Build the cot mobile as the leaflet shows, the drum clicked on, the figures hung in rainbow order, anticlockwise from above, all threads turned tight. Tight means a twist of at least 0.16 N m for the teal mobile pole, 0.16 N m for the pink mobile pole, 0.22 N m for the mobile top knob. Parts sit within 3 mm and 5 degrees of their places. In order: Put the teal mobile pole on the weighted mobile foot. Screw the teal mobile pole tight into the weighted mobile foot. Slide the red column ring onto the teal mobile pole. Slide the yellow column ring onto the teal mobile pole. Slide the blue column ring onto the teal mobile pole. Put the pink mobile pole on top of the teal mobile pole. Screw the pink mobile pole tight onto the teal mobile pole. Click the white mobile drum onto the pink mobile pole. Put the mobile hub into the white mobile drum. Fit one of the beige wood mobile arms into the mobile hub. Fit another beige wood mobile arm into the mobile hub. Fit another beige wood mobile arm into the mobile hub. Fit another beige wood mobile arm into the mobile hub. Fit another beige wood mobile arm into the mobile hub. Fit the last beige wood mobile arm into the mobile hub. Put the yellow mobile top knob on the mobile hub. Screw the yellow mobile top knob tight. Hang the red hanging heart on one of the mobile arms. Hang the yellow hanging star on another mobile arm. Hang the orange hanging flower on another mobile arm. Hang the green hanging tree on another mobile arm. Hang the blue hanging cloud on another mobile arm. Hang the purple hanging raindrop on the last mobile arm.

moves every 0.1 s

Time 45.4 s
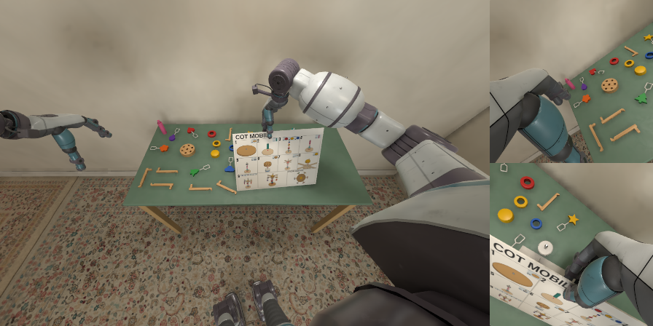C554 R530632386505587450492550586000t522549653i534569654m509569654e624590326 L375606342500600500495500400119t522514652i530370654m506370654e341574208 E480554

Rt503522490i498487496m499487494
Ri498489496m499489495
Rt503521492
R500499500
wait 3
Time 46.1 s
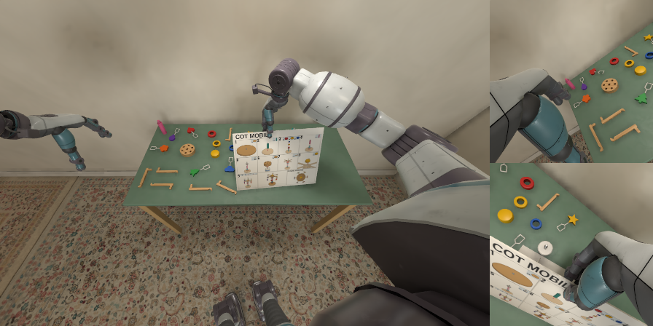C554 R530632386505587450492550586000t522549653i534567654m510567654e624590326 L375606342500600500495500400119t522514652i530370654m506370654e341574208 E480554

hold
hold
R501499500
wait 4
R501499499
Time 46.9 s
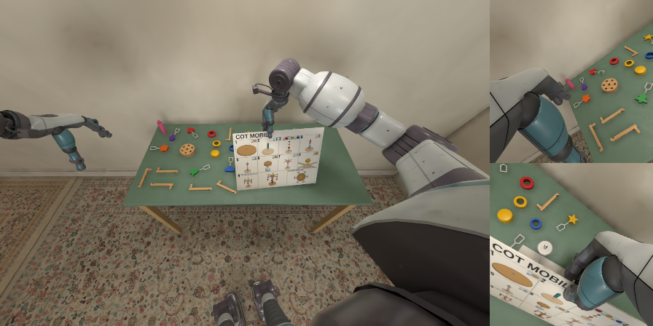C554 R531631386505587450492550586000t522549653i534567654m510567654e624590326 L375606342500600500495500400119t522514652i530370654m506370654e341574208 E480554

R503499498
R505499497
R505500497500501500500
R506500497
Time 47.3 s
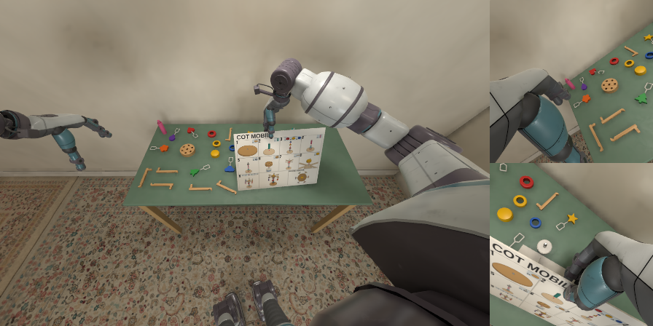C554 R532631385505587450493550586000t522549653i534567654m510567654e626589325 L375606342500600500495500400119t522514652i530370654m506370654e341574208 E480554

R506500497500501500500
R506500497
R505500497500501500500
R505500497
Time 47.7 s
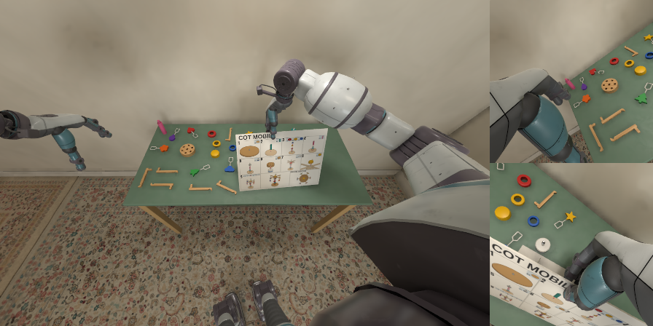C554 R534631384504587451494550587000t522549653i534567654m510567654e628589324 L375606342500600500495500400119t522514652i530370654m506370654e341574208 E480554

R505500497
R505500497500501500500
R505500497
R505500497
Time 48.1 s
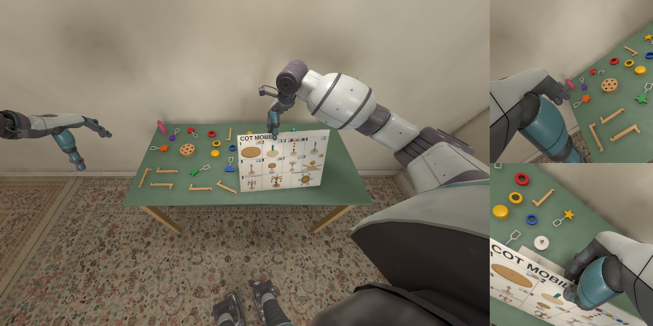C554 R536631382503587451495549587000t522549653i534567654m510567654e630588322 L375606342500600500495500400119t522514652i530370654m506370654e341574208 E480554

R505500497
R505500497500501500500
R504500497
hold
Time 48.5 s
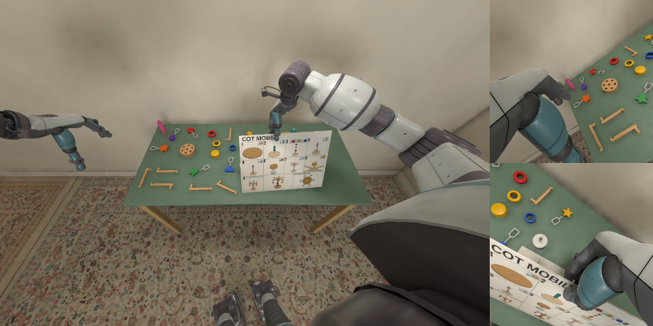C554 R538631381503587451495549587000t522549653i534567654m510567654e632587321 L375606342500600500495500400119t522514652i530370654m506370654e341574208 E480554

R501499500
hold
hold
hold
R502499499
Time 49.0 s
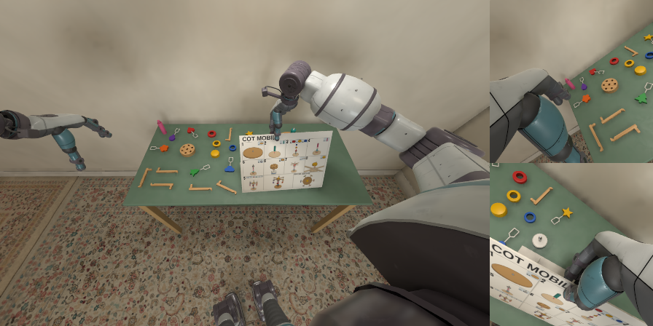C554 R538631381503587451495549587000t522549653i534567654m510567654e632587321 L375606342500600500495500400119t522514652i530370654m506370654e341574208 E480554

R503499498499501500500
R506500496
R509500494500502500500t504522492m498491496
R512500493500502500500
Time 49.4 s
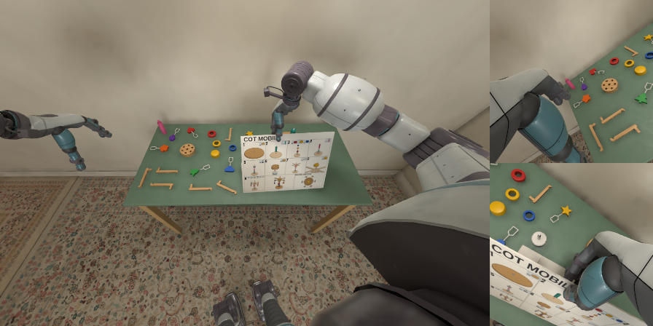C554 R540631380502587450497550587000t522549653i534567654m510567654e634586319 L375606342500600500495500400119t522514652i530370654m506370654e341574208 E480554

R512500492500503500500
R512501492
R512500493500502500500
R512500493500502500500
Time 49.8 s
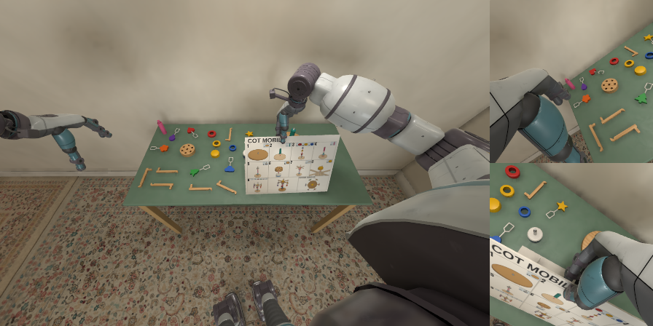C554 R545631377500587451499549587000t522549653i534567654m509568654e639584316 L375606342500600500495500400119t522514652i530370654m506370654e341574208 E480554

R512500493500503500500
R512500493499503500500
R513500493499503500500
R512500493500502500500
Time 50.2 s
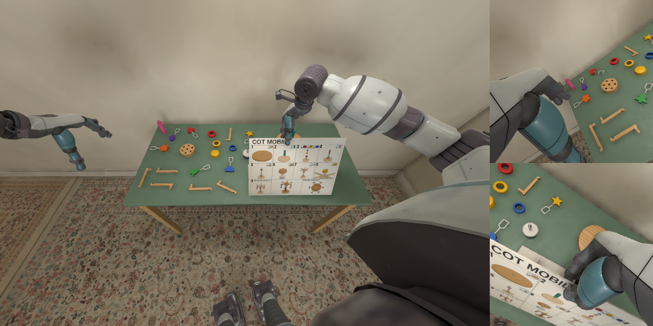C554 R550631374498587450503550587000t522549653i534567654m509568654e644580312 L375606342500600500495500400119t522514652i530370654m506370654e341574208 E480554

R512500493500502499500
R511500493500502500500
R511500494500502500500
R508500495500502500500
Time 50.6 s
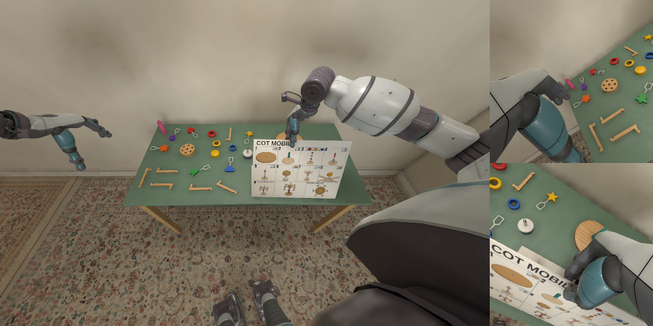C554 R554631372497587451505549587000t522549653i534567654m509568654e648577308 L375606342500600500495500400119t522514652i530370654m506370654e341574208 E480554

R505500497
hold
R501500499
hold
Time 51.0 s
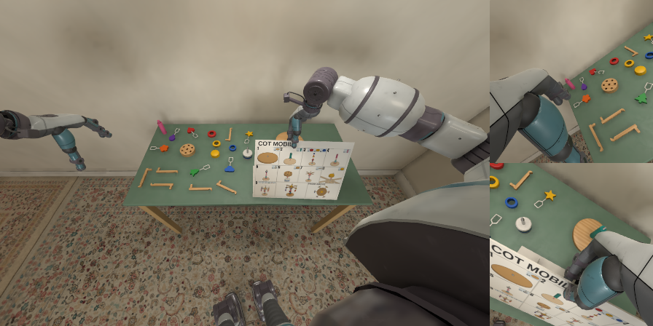C554 R556631371497587451506549587000t522549653i534567654m509568654e649575307 L375606342500600500495500400119t522514652i530370654m506370654e341574208 E480554

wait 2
Rt502511496i499495498m500495498
R500499501t499500500i500499500m500499500
Rt500499500i500501500m500501500
hold
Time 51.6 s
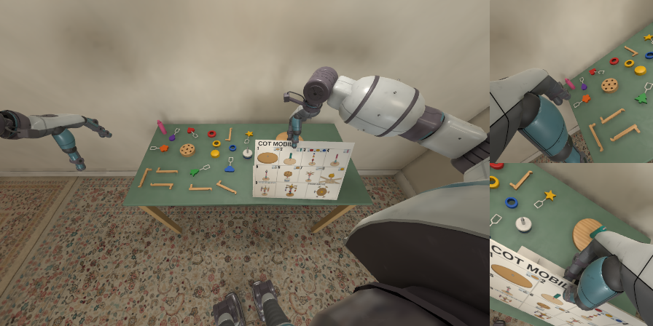C554 R555631371497587451506549587000t521547653i534568655m509569655e649575307 L375606342500600500495500400119t522514652i530370654m506370654e341574208 E480554

Rt500500499i500501500m500501500
Rt500499500i500501500m500501500
Rt500495500i500505500m500505500
Rt500491500i500510499m500509499
Rt500489500i500514499m500513499
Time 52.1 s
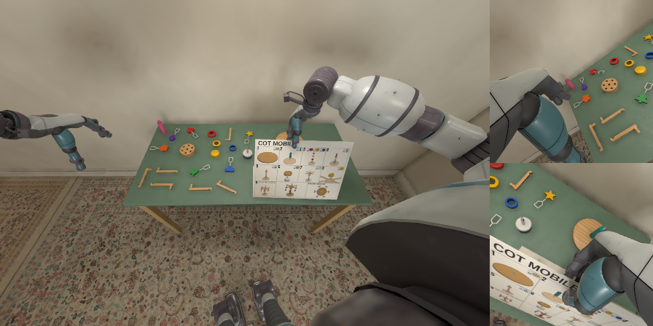C554 R555631371497587451506549587015t521541653i534576654m509577654e649575307 L375606342500600500495500400119t522514652i530370654m506370654e341574208 E480554

R500498500t500488500i499515499m500515499
R500495502t500488500i500511500m500511500
R500491505t500489500i500508501m500508501
R500482511t500492500
